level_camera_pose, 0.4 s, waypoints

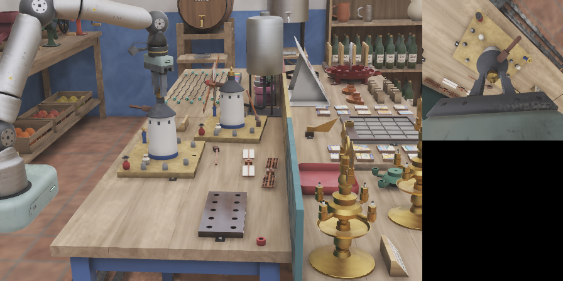R -179 406 1799, 0 100 1, -60 -1 80, 34. Base. Camera 647, -1 31 95, 100 3 0
R455601700500600501440499580034 B500500500

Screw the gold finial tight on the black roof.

R455601699499600500403499526034
